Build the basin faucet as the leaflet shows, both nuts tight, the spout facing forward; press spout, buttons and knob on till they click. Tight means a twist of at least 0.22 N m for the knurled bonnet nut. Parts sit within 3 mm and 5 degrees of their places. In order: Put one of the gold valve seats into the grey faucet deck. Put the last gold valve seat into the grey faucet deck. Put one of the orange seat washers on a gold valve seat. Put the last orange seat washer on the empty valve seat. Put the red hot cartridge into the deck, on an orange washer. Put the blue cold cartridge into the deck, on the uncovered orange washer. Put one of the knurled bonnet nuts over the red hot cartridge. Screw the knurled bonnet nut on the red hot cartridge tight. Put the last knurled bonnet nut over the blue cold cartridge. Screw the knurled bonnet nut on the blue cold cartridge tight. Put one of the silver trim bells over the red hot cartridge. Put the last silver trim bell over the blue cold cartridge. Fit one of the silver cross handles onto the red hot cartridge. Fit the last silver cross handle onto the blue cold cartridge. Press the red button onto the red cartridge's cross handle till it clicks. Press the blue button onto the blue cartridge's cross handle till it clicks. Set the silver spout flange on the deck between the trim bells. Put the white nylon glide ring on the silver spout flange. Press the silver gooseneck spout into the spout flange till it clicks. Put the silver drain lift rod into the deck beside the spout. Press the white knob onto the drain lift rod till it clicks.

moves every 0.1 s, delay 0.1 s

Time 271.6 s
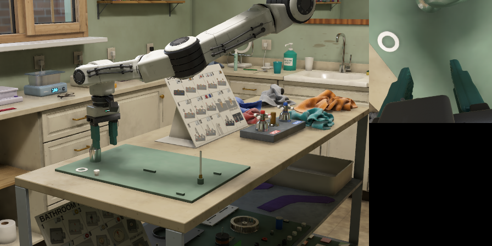C513 R434616648501600500573499568052e501540601

R462521489500488501500
R473524493500491501500
R485522497499493501500
R493518500499496501500
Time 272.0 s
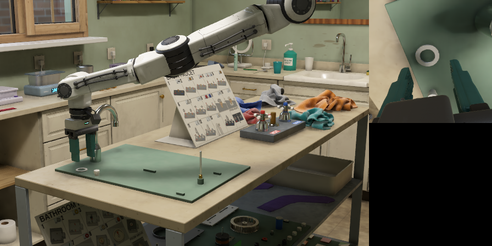C513 R419625643501600500560499580052e494540618

R498510501
hold
hold
hold
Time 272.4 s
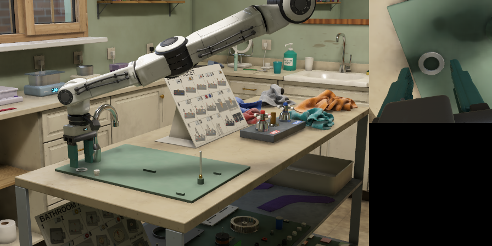C513 R418629643501600500558500581052e493541624

hold
R499500501
hold
R500499501
hold
